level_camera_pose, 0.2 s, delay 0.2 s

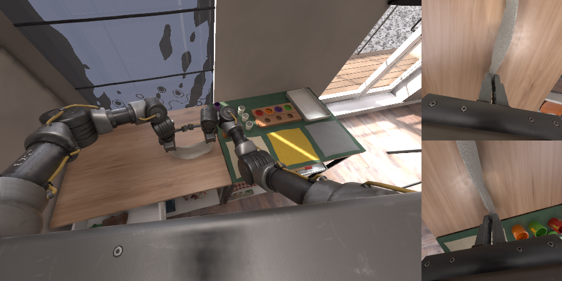R -14 683 443, -3 99 12, -23 -12 97, 5. L -197 682 395, -3 99 11, 23 11 -97, 4. Base. Head -6 57. Camera 1533, 0 84 54, 100 0 0
R497671361497599512477488597005 L451671349497599511523511403004 B500500500 E500500

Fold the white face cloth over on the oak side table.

R496666361497599513477486596004 L451665349497599513523514404004
